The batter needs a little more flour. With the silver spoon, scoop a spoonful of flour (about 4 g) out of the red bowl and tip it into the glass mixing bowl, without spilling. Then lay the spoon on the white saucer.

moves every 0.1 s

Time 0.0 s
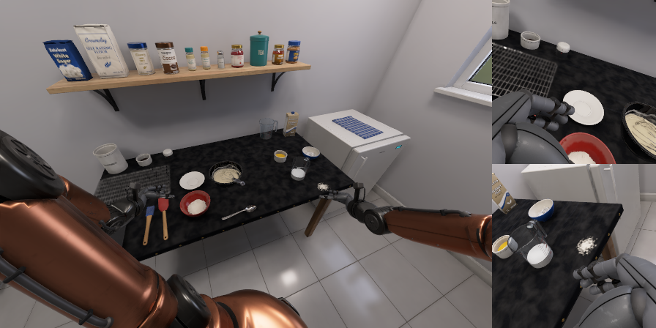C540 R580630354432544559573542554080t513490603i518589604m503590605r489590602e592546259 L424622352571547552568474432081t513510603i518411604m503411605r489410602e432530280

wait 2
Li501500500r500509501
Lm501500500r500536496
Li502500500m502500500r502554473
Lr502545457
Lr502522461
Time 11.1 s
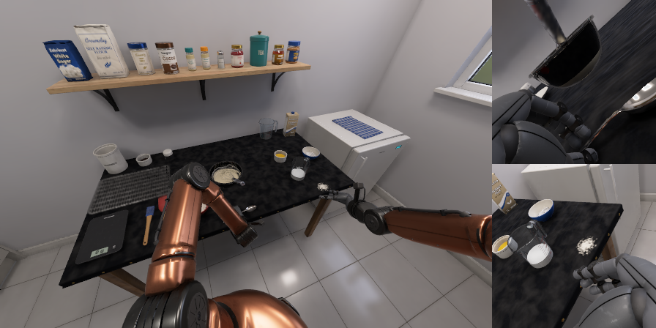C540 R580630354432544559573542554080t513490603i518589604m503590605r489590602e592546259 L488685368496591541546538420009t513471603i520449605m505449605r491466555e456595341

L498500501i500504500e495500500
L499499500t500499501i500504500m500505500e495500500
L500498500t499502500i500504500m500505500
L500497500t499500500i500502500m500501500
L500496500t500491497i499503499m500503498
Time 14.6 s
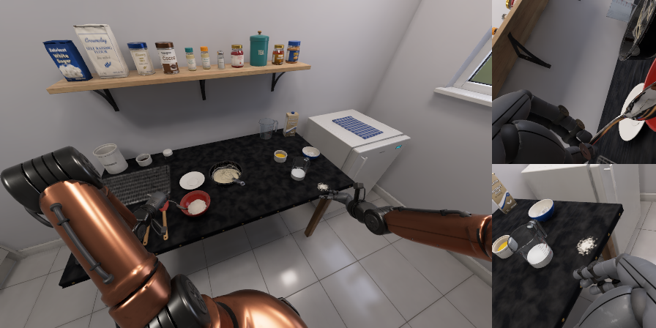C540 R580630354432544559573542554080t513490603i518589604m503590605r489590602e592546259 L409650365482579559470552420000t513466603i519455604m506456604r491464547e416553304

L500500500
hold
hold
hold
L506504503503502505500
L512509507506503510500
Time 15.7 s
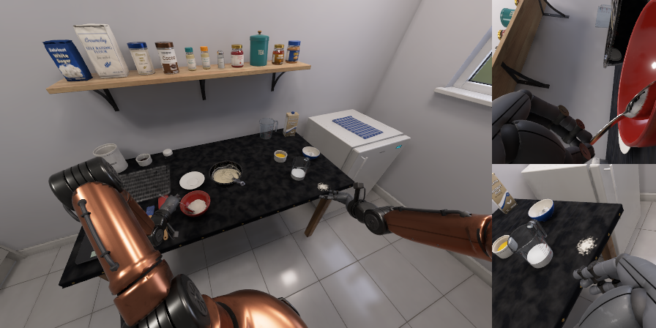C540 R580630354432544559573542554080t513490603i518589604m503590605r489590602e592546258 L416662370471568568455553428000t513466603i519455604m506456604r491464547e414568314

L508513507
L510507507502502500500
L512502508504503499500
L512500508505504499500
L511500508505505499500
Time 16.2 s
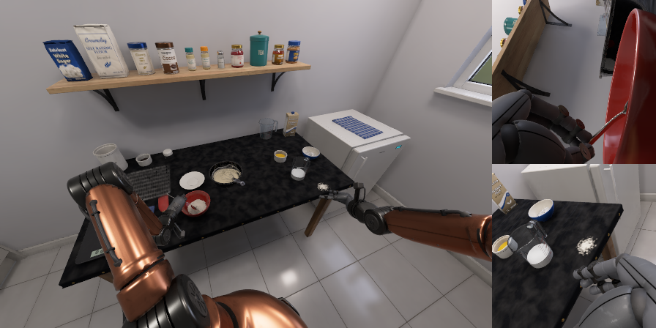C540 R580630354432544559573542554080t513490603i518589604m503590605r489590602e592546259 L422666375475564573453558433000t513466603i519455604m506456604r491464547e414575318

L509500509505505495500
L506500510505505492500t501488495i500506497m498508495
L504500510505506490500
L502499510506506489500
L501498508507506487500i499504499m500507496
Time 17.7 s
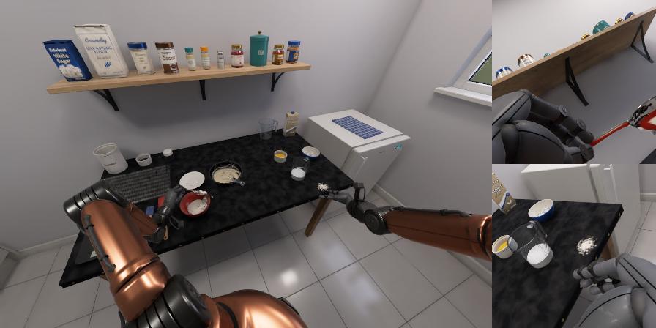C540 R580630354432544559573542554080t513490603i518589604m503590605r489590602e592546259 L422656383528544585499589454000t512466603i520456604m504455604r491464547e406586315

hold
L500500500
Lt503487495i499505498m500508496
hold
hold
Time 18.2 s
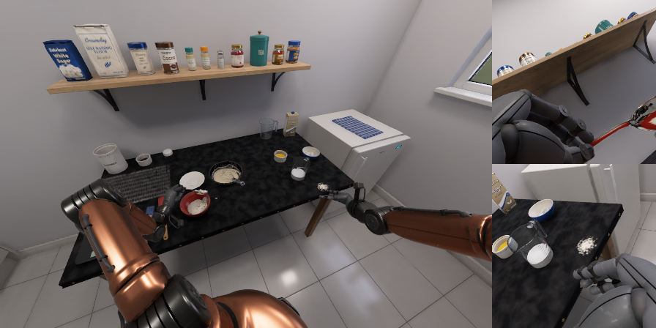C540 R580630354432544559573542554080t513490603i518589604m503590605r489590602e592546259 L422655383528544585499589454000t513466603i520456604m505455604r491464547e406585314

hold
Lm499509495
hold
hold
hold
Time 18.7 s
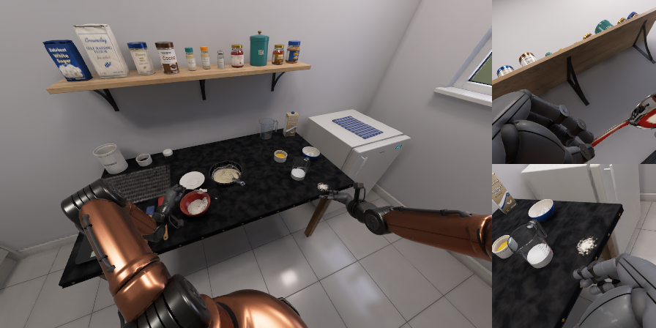C540 R580630354432544559573542554080t513490603i518589604m503590605r489590602e592546259 L422655383528544585499589454000t513466603i520457604m504456604r491464547e406586314

hold
Lt501490496m501506497
Lt500488495i498505498m501503499
hold
hold
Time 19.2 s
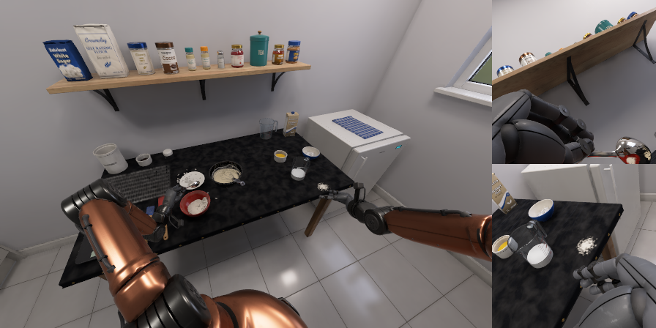C540 R580630354432544559573542554080t513490603i518589604m503590605r489590602e592546259 L422655383528544585499589454000t516462603i520455605m505460602r491464547e406586314

Li498507497
Lt499488495
hold
hold
Lt499488494m500503499
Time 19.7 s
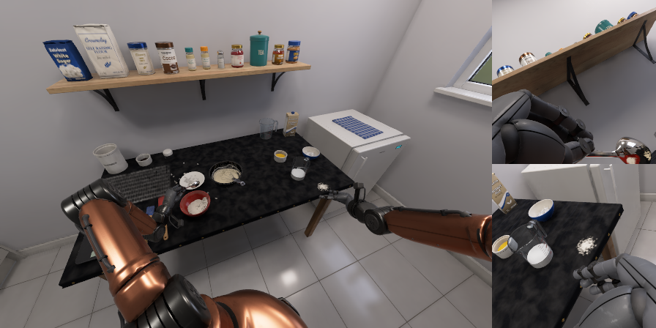C540 R580630354432544559573542554080t513490603i518589604m503590605r489590602e592546259 L422655383528544585499589454000t516462603i519455605m505460602r491464547e406585314

Li499508497
hold
Li498508497
hold
Lm499503499
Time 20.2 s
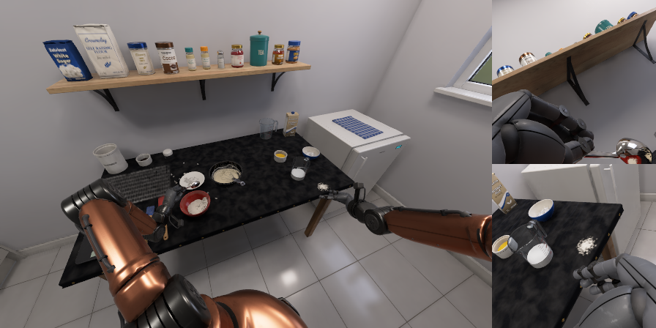C540 R580630354432544559573542554080t513490603i518589604m503590605r489590602e592546259 L422655383528544585499589454000t516461602i520455605m505461602r491464547e406585314

hold
hold
hold
hold
Lt501492497i499507497m500500499
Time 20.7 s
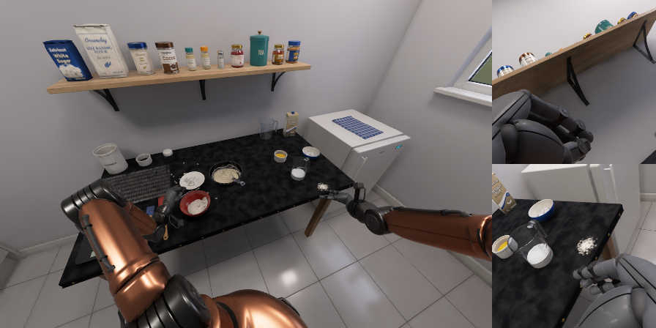C540 R580630354432544559573542554080t513490603i518589604m503590605r489590602e592546259 L422655383528544585499589454000t513460602i519455605m504462602r491464547e406585314

Lt501490496i498508497m500501499
hold
hold
Lt501490495i498509496m500502499
hold
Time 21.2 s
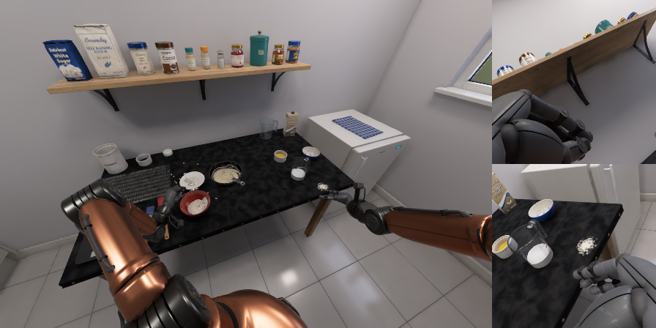C540 R580630354432544559573542554080t513490603i518589604m503590605r489590602e592546259 L422655383528544585499589454000t513459602i519454605m504462602r491464547e406586314

Lt501495498i499507498m500500501r500499499
Lt499504501i501502500m501496503
Lt499505501i501502500m500495503r500499500
L498501501497498499500t499507501i501499499m500493502r500501502
L496502502493494498500t498511501i500494500m500488502r500503505
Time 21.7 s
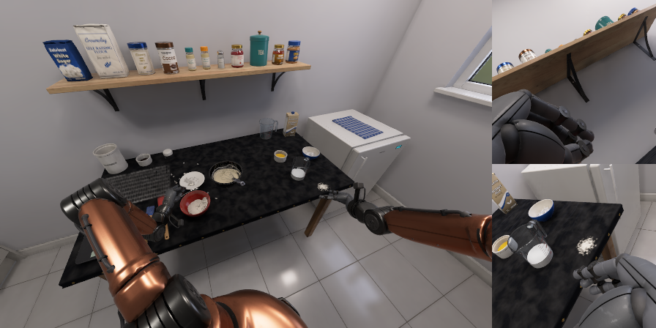C540 R580630354432544559573542554080t513490603i518589604m503590605r489590602e593546259 L422656383527547584502587451000t514464603i520454605m504458604r491464547e406585314

L495502504489491498500t498514502i500491500m500486502r500503508
L494503504487490498500t499511501
L494503504487490497500r500500505
L494503505487489497500m501498500
L493503505486489498500t501500501
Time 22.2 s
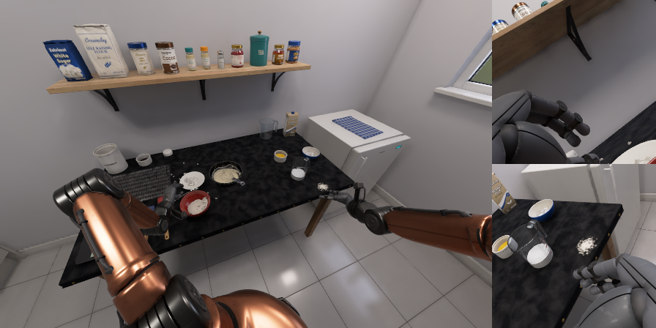C540 R580630354432544559573542554080t513490603i518589604m503590605r489590602e593546259 L418658386514565575517573434018t512476604i520446606m505446605r491466555e409576314

L493504504486489498500
L494504504486489497500
L493504505486489497500
L493503506487489498500
L493503505487489498500
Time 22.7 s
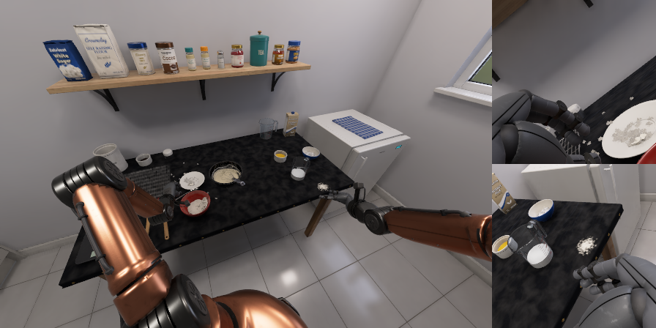C540 R580630354432544559573542554080t513490603i518589604m503590605r489590602e592546259 L414661388503582558535553423017t513476605i520446606m505445605r491466555e415568315

L493504505486489497500
L493504505486489497500
L492504505487490498500
L493503505487490498500
L494502505489491498500
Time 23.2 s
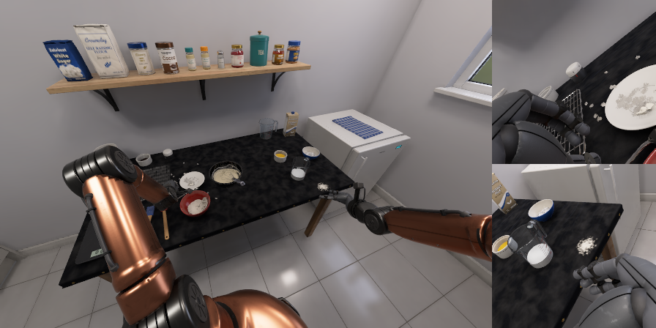C540 R580630354432544559573542554080t513490603i518589604m503590605r489590602e592546259 L410663390499593536553531421017t513476605i520446606m505445605r491466555e422562317

L496502504492493499500
L498501502495496499500
L499500500
hold
hold
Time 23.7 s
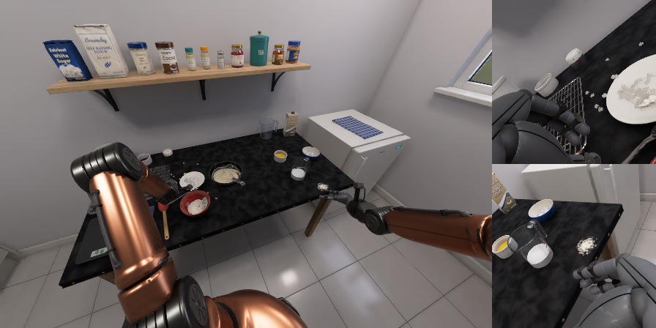C540 R580630354432544559573542554080t513490603i518589604m503590605r489590602e592546259 L409664391498595530558525422017t513476605i520446606m505445605r491466555e426561319

L495508502500500502500
L490518504499499504500
L488525505498498505500
L488528505499498504500
L493527503
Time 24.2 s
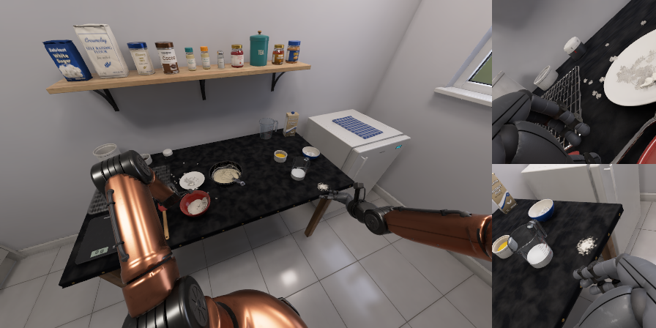C540 R580630354432544559573542554080t513490603i518589604m503590605r489590602e592546258 L403676393492596528558527423017t513476605i520446606m505445605r491466555e425570324

L497525500500500501500
L500519499
L500514499e497513503
L500511500e497511502
L500509500e498507501
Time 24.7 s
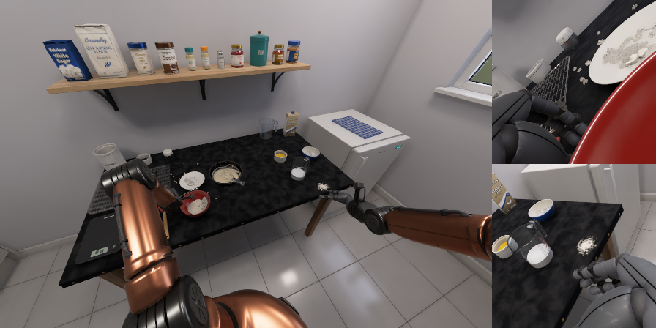C540 R580630354432544559573542554080t513490603i518589604m503590605r489590602e592546259 L403684393491596528557528423017t513475605i520446606m505445605r491466555e424579327

Le499505501
Lt499502500
L500504500
hold
Lt499503500
L501501500
L501498499t499498501i499506500m500505500
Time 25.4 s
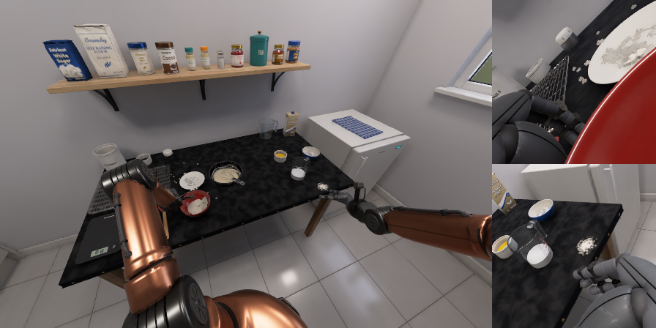C540 R580630354432544559573542554080t513490603i518589604m503590605r489590602e592546258 L403684393491596528557528423016t512474604i520446606m506446605r491466555e424579327

L501498500t500498501
Lt500497501i500506500m500505500
Lt500494500i500507500m500506500
L500499500t500494500i500506500m500506500
Lm500506500
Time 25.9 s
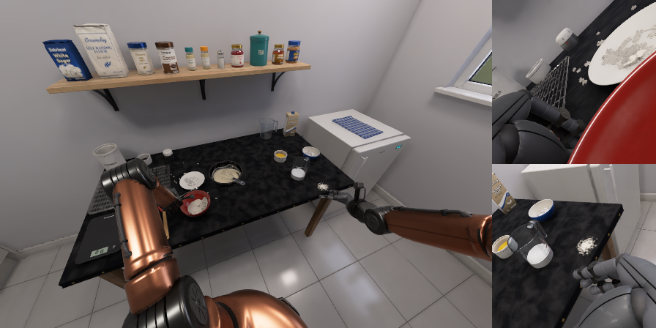C540 R580630354432544559573542554080t513490603i518589604m503590605r489590602e592546258 L403684393491596528557528423004t512471605i520453607m506454606r491466555e424579327

Lt501495498i499505498m500502499
Lt501488495i498508497m499504497r500500498
Lt502482492i498510495m499506495
Lt502482492i498509496m499507496r500500497
Li498508496
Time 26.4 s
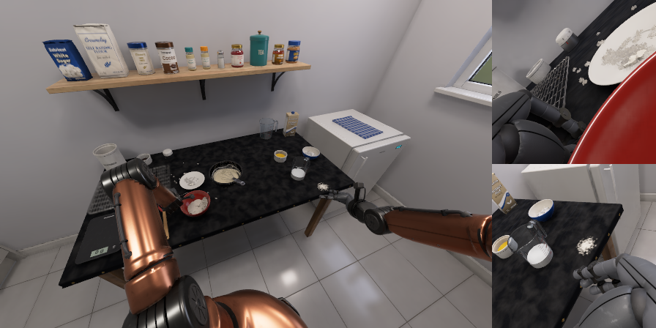C540 R580630354432544559573542554080t513490603i518589604m503590605r489590602e592546258 L403684393491596528557528423000t513462602i520458605m505458603r491466553e424579327

Lr500500498
Lr500500498
Lr500500498
L499498500r500500498
L499497500r500500498
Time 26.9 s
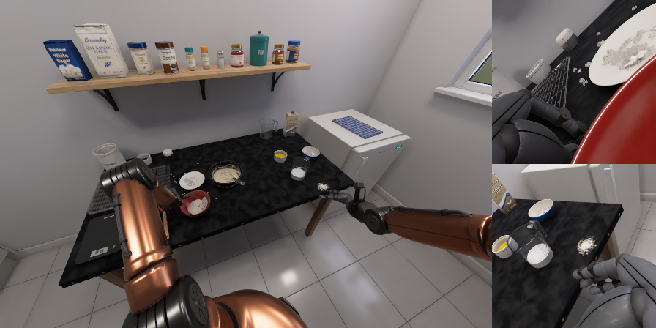C540 R580630354432544559573542554080t513490603i518589604m503590605r489590602e592546258 L403684393491596528557528423000t513462602i520458605m505458603r491466550e424579327

L500497500r500499498
L500496499r500499498
L500495499r500499498
L499493498
L498491497r500499499
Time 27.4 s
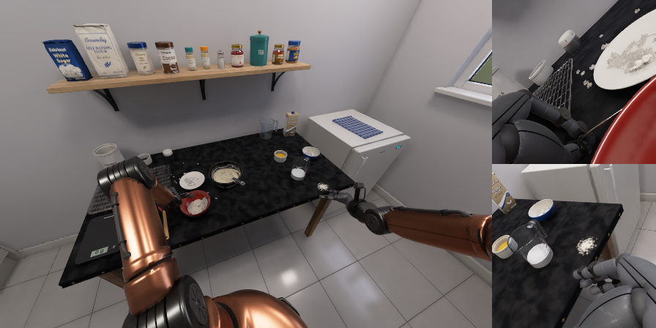C540 R580630354432544559573542554080t513490603i518589604m503590605r489590602e592546258 L403681392491596528557528423000t513461602i520458605m505458603r491465547e424576326

L497487497
L497485497
L499490497
hold
L500500500
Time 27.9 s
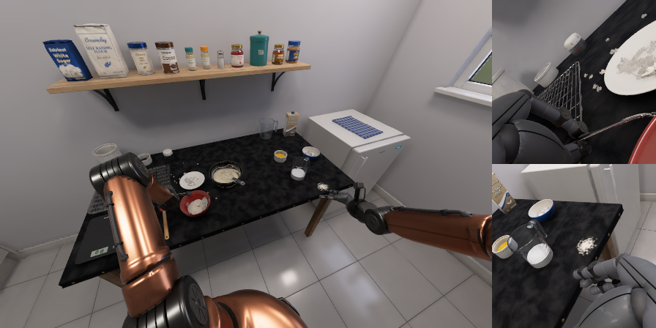C540 R580630354432544559573542554080t513490603i518589604m503590605r489590602e592546258 L402676391491596528557528423000t513461602i520458605m505458603r491464547e424572324

hold
hold
L499499502500504501500
L498500504501508502500
L496500506502512503500
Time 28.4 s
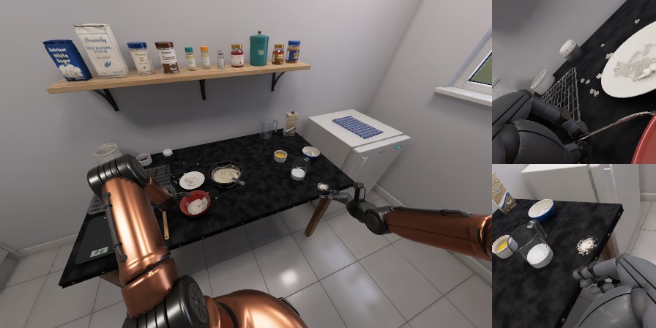C540 R580630354432544559573542554080t513490603i518589604m503590605r489590602e592546258 L402677393491595529550530419000t513461602i520458605m505458603r491464547e422572323

L496500508503515503500
L496500508503517503500
L496501508504517502500
L497501509504516501500
L497501509504516501500
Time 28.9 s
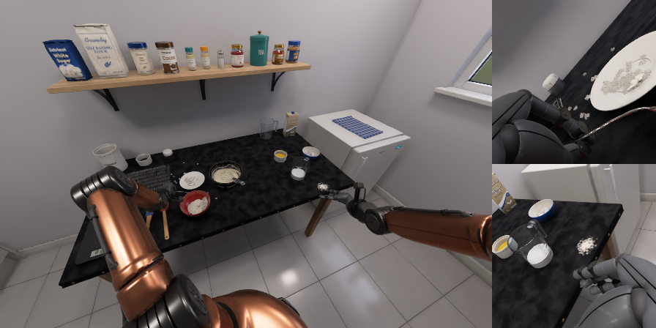C540 R580630354432544559573542554080t513490603i518589604m503590605r489590602e593546258 L400677398498593537522537410000t513461602i520458605m505458603r491464547e413579319

L497501509504517501500
L498503508504517501500
L498504509505517500500
L498504509505516500500
L498504506504513500500
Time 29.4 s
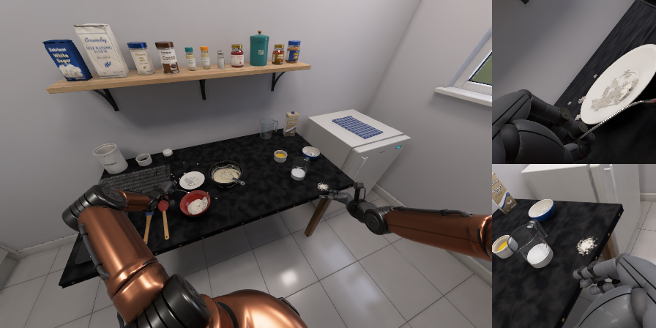C540 R580630354432544559573542554080t513490603i518589604m503590605r489590602e593546258 L399679403509590543494544410000t513461602i520458605m505458603r491464547e404590313

L500503505503510500500
L500501502502506500500
hold
L500499500
hold
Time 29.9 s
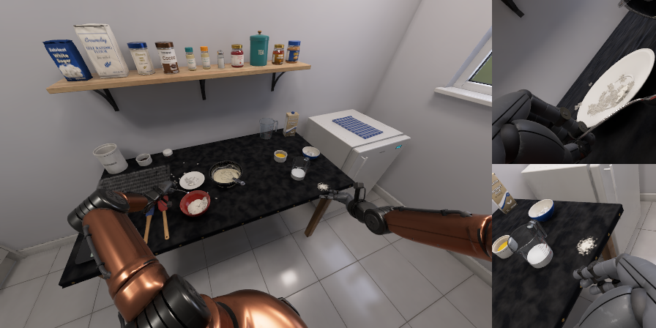C540 R580630354432544559573542554080t513490603i518589604m503590605r489590602e592546258 L399680404512589544487546412000t513461602i520458605m505458603r491464547e404594314

hold
L500501499
L500503498
L499505497
L499506497
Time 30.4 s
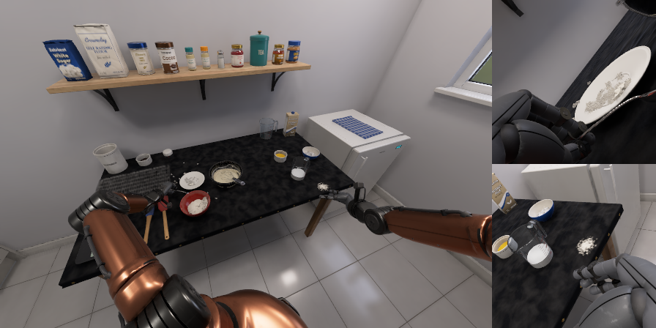C540 R580630354432544559573542554080t513490603i518589604m503590605r489590602e592546258 L399681403512589545487546412000t513461602i520458605m505458603r491464547e404595314

L500506497
L500504498t501491496i498506498m500504498
L499502499t500497499i499502499m500501499
Lt500501500i500499500m500499500
Lt500503500i500497500m500497500
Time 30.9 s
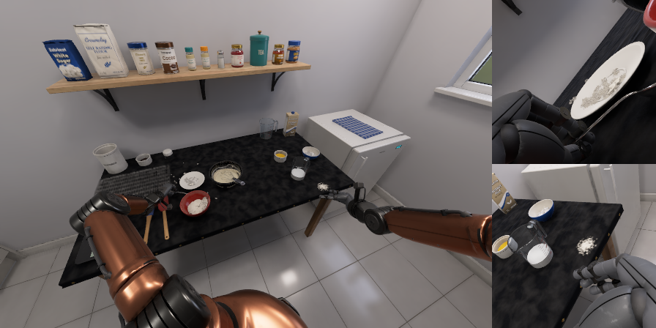C540 R580630354432544559573542554080t513490603i518589604m503590605r489590602e592546258 L398683402512589544487546412000t513463603i521457605m505457604r491464547e404597314

Lt500504500i500495500m500495500
Lt500510501i501488500m500489501r500501504
Lt500511501i500489500
Lt500510501m500492501r500501504
Lt500506501r500501504
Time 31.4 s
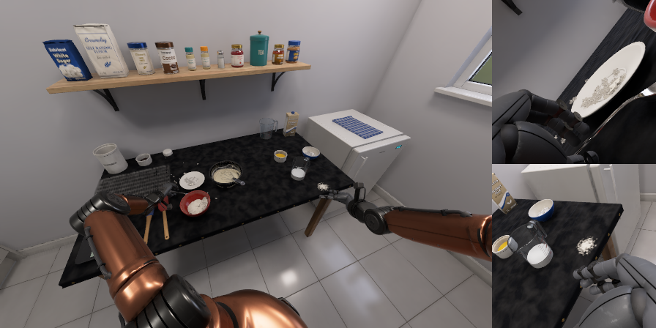C540 R580630354432544559573542554080t513490603i518589604m503590605r489590602e592546258 L398683402512589544487546412017t513475603i521445605m505445605r491465551e404597314

Lr500501504
Lt500502501m501499501r500501504
hold
hold
L501499499504499500500t500497499i499500500m500501499
L502499498509498500500t501490498i499503500m499504499r500500499e492508490
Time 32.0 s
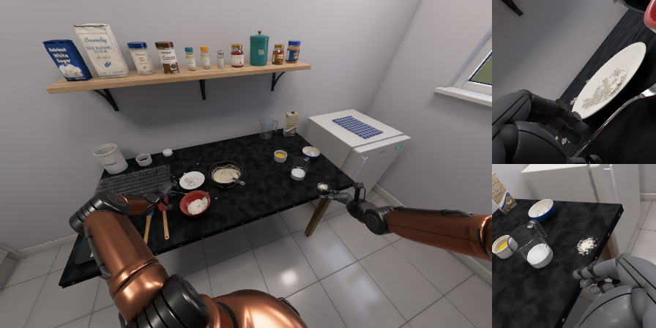C540 R580630354432544559573542554080t513490603i518589604m503590605r489590602e592546258 L398683402512588547488548413020t513477604i520444605m506444605r491466556e403597313

L501500497514497501500t500496499i499500500m500502499r501500500
L501500497516497502500t501491498i499504499m500504499r500500498
L501499498514497501500t500504501i500500501m500499500r500500501
L501500498511497501500i501500501m500499501
L500500499506498501500r500500501
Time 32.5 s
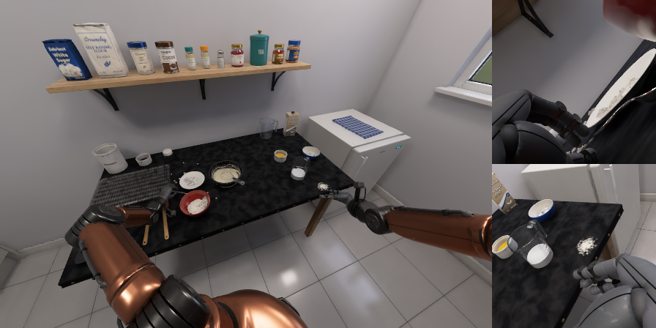C540 R580629354432544559573542554080t513490603i518589604m503590605r489590602e592546258 L399682402507574567491568427014t513473604i520446606m505446605r492466555e399605308

L500500500502500500500
L501499500
R500500500
Lt500496500i500507500m500505500
L500500501
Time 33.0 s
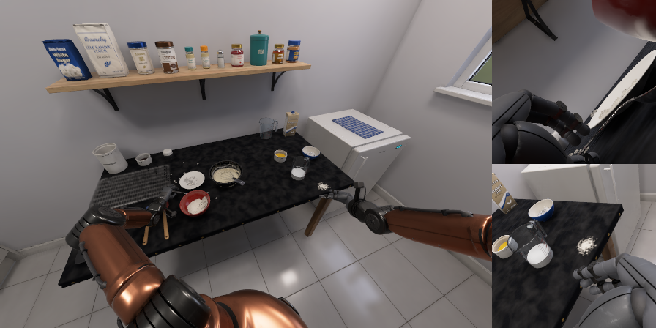C540 R580629354432544559573542554080t513490603i518589604m503590605r489590602e592546258 L399682402507572569491569428016t513475604i520447606m505447605r492466556e399605308

Lt500496500i500507499m500505500
L501500501t500496500i499507499m500505500
Lt500496500i500506500m500505500
L500499500m500505500
Lt499500500i499502499m500502499
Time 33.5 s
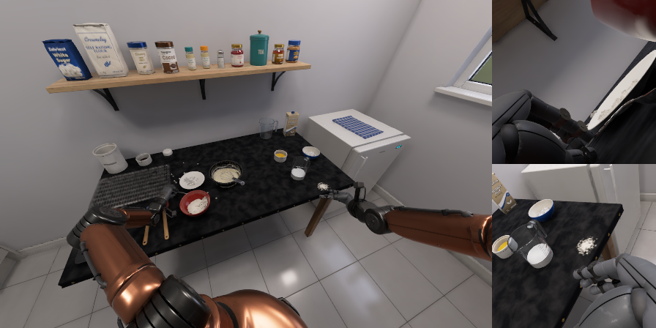C540 R580629354432544559573542554080t513490603i518589604m503590605r489590602e592546258 L399682402507572569491569428003t513470605i521455606m505454606r492466556e400605308

Lt500494498i498505498m500503498r500500499
L500499500t501487495i498507497m499505497r500500497
L500498500t502482493i498507496m499506497
L500497499i498506496
L499495500t502483494i498507497m500506498r500500498
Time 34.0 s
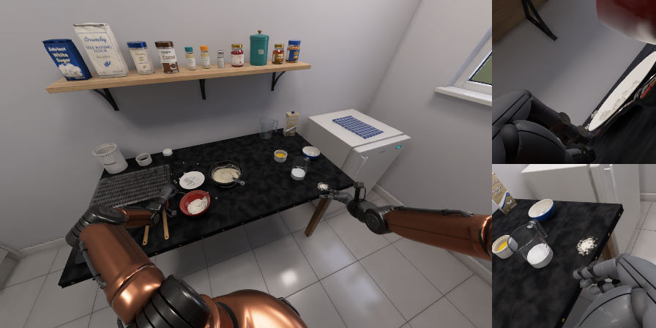C540 R580629354432544559573542554080t513490603i518589604m503590605r489590602e592546258 L399681402507573568491569428000t512468604i519458606m505456604r492466553e399605308

L500494500i498508496m500507497r500500498
Lt503485494i498509496r500500498
Lr500500498
hold
Lr500500498
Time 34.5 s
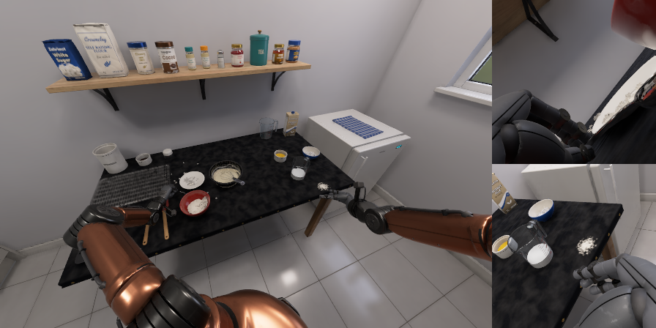C540 R580629354432544559573542554080t513490603i518589604m503590605r489590602e592546258 L399680402507573568491569428000t512467604i519457605m505455605r492466550e399603308

L499499501
L496495505501500501500
L493489509r500499499
L494478509501500503500
L496468506501501505500
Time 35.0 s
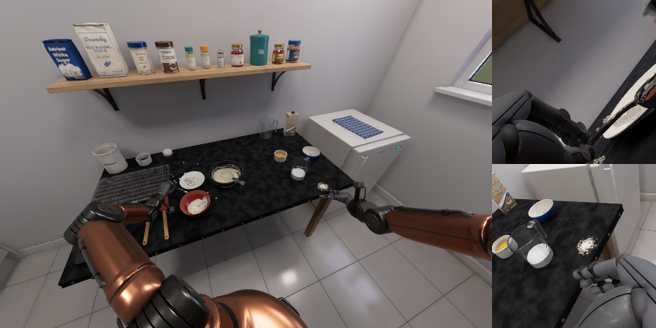C540 R580629354432544559573542554080t513490603i518589604m503590605r489590602e593546258 L397675405505572569489569429000t512467604i519457605m505455605r492465548e400601309

L500460504502503507500
L504456501502504509500r500499499
L509459491502506509500e499462490
L512466480502508509500e498464485
L512476471502509509500e498469483
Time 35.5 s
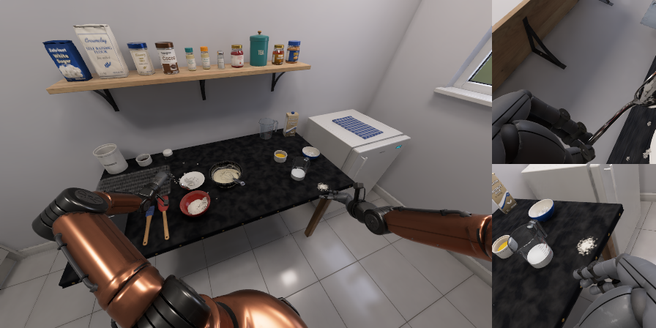C540 R580630354432544559573542554080t513490603i518589604m503590605r489590602e592546259 L400654402500570572471569433000t513467604i519457605m505455605r492464547e400582305

L513484465503509508500
L512488464504509509500
L511492465504508511500
L508497470504506510500
L505500478504505507500
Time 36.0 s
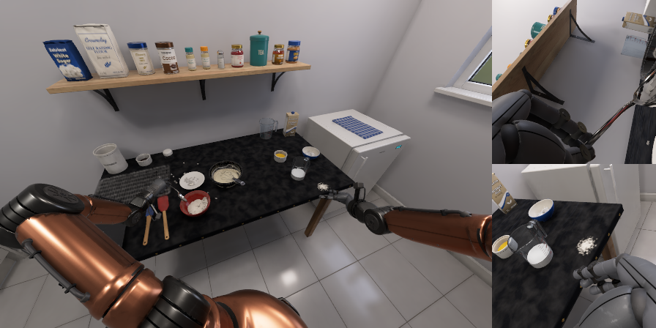C540 R580630354432544559573542554080t513490603i518589604m503590605r489590602e592546259 L406648384498565576450565443000t513467604i519457605m505455605r492464547e399570296

L503500489
L501500496
hold
Lm499509495
L501501500501500501500
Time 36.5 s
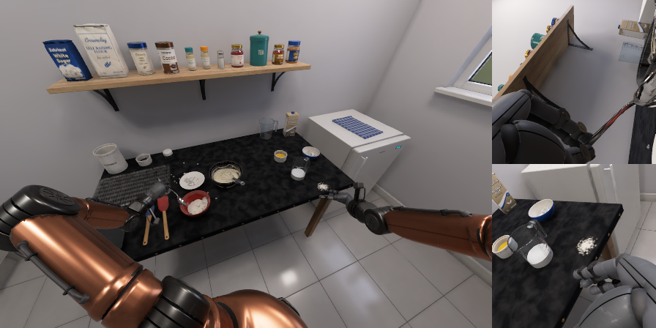C540 R580630354432544559573542554080t513490603i518589604m503590605r489590602e592546259 L407648381499563578447565446000t513467604i519457605m505455605r492464547e399570295

L505505500504500504500
L510510500507501507500
L513517500509501508500
L513522500509501508500
L509524501505501505500
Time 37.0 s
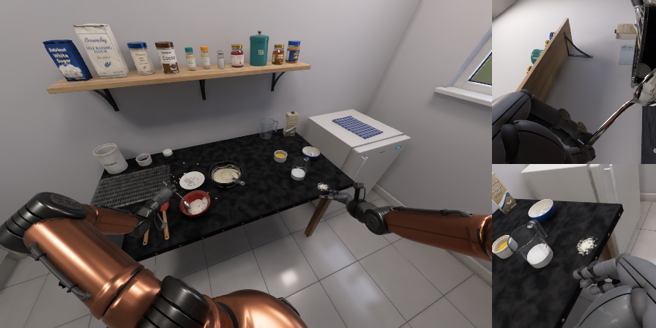C540 R580630354432544559573542554080t513490603i518589604m503590605r489590602e592546259 L412655381493552585438565455000t513467604i519457605m505456605r492464547e396579298

L506523502502500502500
L508517503501500500500
L511510503501501499500
L513505501502503498500
L515502501502504498500
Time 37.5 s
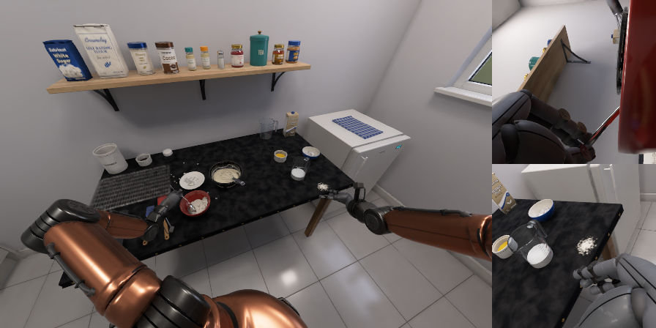C540 R580630354432544559573542554080t513490603i518589604m503590605r489590602e592546259 L417663383495549587437566459000t513467604i519457605m505456605r492464547e396588301

L515500502503504497500
L514499502504505496500
L511500504502505493500
L509500506500505490500
L508500507500505488500
